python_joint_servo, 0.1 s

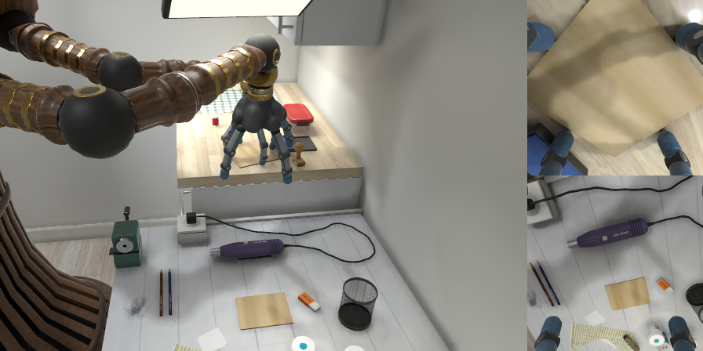R joints 44 92 -86 93 -84 87 -72, 748 -201 1073, 3 14 -99, 51 -85 -10, 195, tips 0 -110 179, 109 0 179, 0 109 179, -109 0 179. L joints -48 85 95 81 -85 -83 -15, 780 124 927, 1 0 -100, -95 -31 -1, 150, tips 0 85 179, 84 0 179, 0 -85 179, -85 0 178. Torso joints 326. Camera 568 -1139 1582, 18 84 -51, 98 -18 4
right.servo_j([0.766, 1.612, -1.497, 1.617, -1.466, 1.514, -1.248])
right.gripper.move(0.195)
right.move_thumb(0.000, -0.110, 0.179)
right.move_index(0.109, 0.000, 0.179)
right.move_middle(0.000, 0.109, 0.179)
right.move_ring(-0.109, 0.000, 0.179)
left.servo_j([-0.842, 1.481, 1.664, 1.413, -1.488, -1.457, -0.265])
left.gripper.move(0.150)
left.move_thumb(0.000, 0.085, 0.179)
left.move_index(0.084, 0.000, 0.179)
left.move_middle(0.000, -0.085, 0.179)
left.move_ring(-0.085, 0.000, 0.178)
torso.move(0.326)

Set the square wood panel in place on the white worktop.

left.servo_j([-0.839, 1.481, 1.667, 1.411, -1.488, -1.462, -0.267])
left.gripper.move(0.133)
left.move_thumb(0.000, 0.074, 0.179)
left.move_index(0.074, 0.000, 0.180)
left.move_middle(0.000, -0.075, 0.179)
left.move_ring(-0.074, 0.000, 0.179)
